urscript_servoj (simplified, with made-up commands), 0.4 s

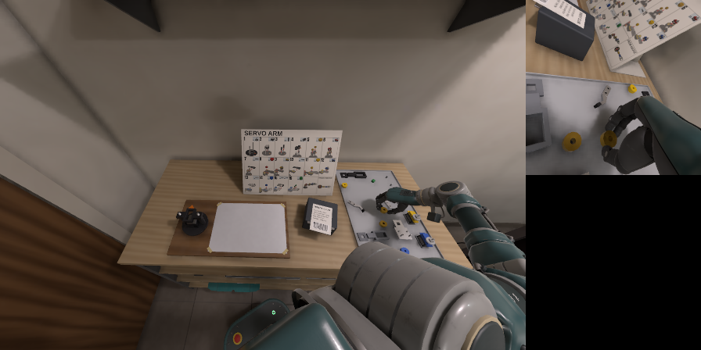R joints 136 128 -132 59 107 -68 -87, 186 -665 44, 0 0 -100, 95 31 0, 19, tips 14 30 124, 24 64 125, 7 64 125, -9 40 59, -21 40 53. Torso joints 785. Base. Head -29 50. Camera 117 -45 703, 56 -31 -77, -49 -87 0
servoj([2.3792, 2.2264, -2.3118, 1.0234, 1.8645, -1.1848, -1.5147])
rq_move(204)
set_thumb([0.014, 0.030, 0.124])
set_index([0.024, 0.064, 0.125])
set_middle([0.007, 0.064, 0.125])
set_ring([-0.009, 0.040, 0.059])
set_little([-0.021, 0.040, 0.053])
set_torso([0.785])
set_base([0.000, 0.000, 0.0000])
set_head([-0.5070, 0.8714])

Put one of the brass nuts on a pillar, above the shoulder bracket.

servoj([2.2895, 2.2496, -2.2480, 1.1842, 1.8507, -1.1716, -1.4161])
rq_move(244)
set_thumb([0.016, 0.039, 0.122])
set_index([0.023, 0.059, 0.124])
set_middle([0.006, 0.061, 0.124])
set_ring([-0.010, 0.041, 0.057])
set_little([-0.021, 0.041, 0.052])
set_base([0.000, 0.000, 0.0001])
set_head([-0.5058, 0.8721])
